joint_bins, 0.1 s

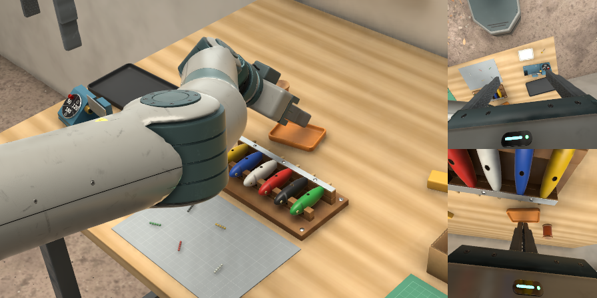R joints 78 2 -104 56 -137 48 -106, 878 49 39, 70 9 -71, -12 99 1, 3. L joints 98 45 -85 111 -81 98 -113, 559 228 269, 0 0 -100, 0 100 0, 128. Torso joints 713. Camera 224 -736 770, 42 67 -61, 81 -59 -8

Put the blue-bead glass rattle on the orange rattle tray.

128 128 128 128 128 128 128 8 128 128 128 128 128 128 128 255 128
